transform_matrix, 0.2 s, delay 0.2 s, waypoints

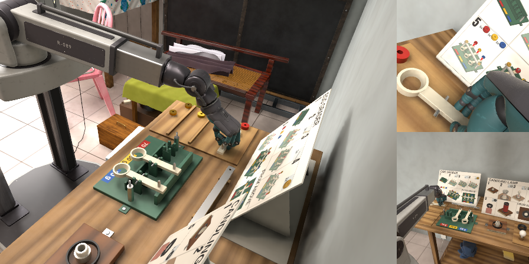R 722 227 29, 1 0 -100, 98 20 1, 16, tips 15 31 122, 24 62 123, 6 61 123, -8 30 74, -17 31 65. Base. Camera 1022 -488 658, -39 69 -61, 83 55 9
matrix: -0.202 0.979 0.008 0.722 0.979 0.202 0.002 0.227 0.001 0.008 -1.000 0.029; gripper: 0.016; thumb: 0.015 0.031 0.122; index: 0.024 0.062 0.123; middle: 0.006 0.061 0.123; ring: -0.008 0.030 0.074; little: -0.017 0.031 0.065
base: 0.000 0.000 0.000

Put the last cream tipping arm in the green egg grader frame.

matrix: -0.398 0.917 0.010 0.711 0.917 0.398 -0.030 0.208 -0.032 -0.003 -0.999 0.099; gripper: 0.001; thumb: 0.016 0.044 0.118; index: 0.023 0.056 0.121; middle: 0.006 0.053 0.120; ring: -0.008 0.028 0.067; little: -0.015 0.030 0.059
